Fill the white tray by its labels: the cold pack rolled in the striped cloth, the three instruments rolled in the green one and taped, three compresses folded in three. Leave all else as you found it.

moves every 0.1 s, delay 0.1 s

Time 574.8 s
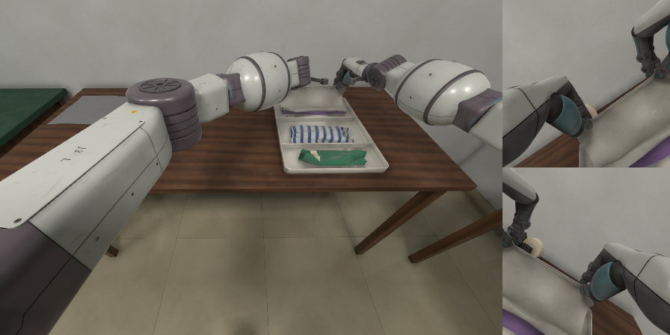C549 R597603465494587550490450586000t522550653i531564655m505560654e628557305 L545603463505587550491550414000t521454653i526439654m506442653e458555331 E500549

R500510506 L500510507
R500511503501500500500 L500510503501499500500
R500511499502500500500 L500510498
R501511494 L500511494502500500500
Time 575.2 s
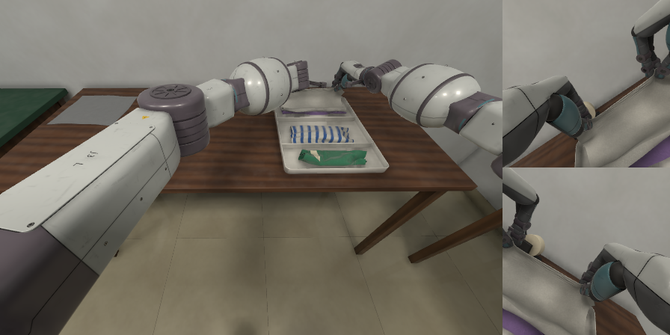C549 R597607467494586550490449586000t522550653i531564655m505560654e625559306 L545607464505586550492550414000t521454653i526439654m506442653e462558330 E500549

R500510493502500500500 L500510493502500500500
R500510492 L500510492502500500500
R499510492501500500500 L499509492502500500500
R500509491502500500500 L499509491
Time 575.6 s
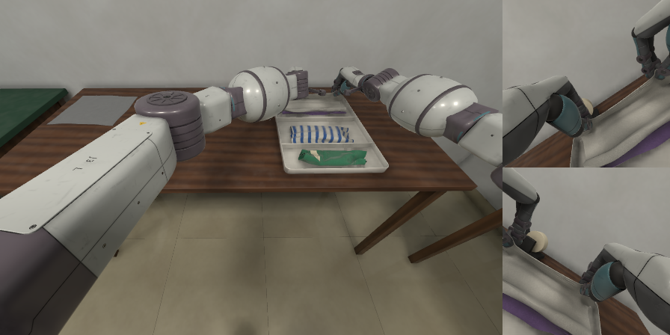C549 R597611464494585552490448585000t522550653i531564655m505560654e627564304 L545611462505585552492553415000t521454653i526439654m506442653e459561330 E500549

R500509490 L500509491501500500500e491503500
R501509490501500501500t501512496i498489496 L501508490501500500500
R500507491502500501500i498490497 L500508490501500500500
R500508490 L499508490501500500500
